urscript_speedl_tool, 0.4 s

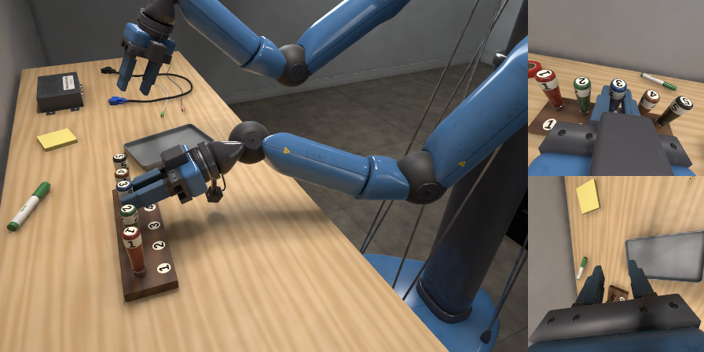R -281 322 816, -44 89 -12, 69 42 59, 43. L -221 398 518, -89 26 -38, -39 0 92, 23. Camera 490, 0 56 83, 100 -1 0

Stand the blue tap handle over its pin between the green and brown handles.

speedl(in_tool([0.000, 0.000, 0.000, 0.00, 0.00, 0.00]), a=5) # right
rq_move(140) # right
speedl(in_tool([-0.010, 0.001, 0.004, 0.00, 0.00, 0.00]), a=5) # left
rq_move(254) # left
